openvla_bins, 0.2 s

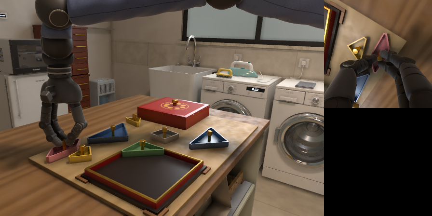R -277 87 718, -3 96 28, -98 -8 16, 2, tips 0 -13 177, 15 13 179, -15 10 177. Camera 352, 3 -96 -28

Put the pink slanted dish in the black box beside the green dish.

130 112 123 129 105 122 0 128 128 128 128 128 128 128 128 128
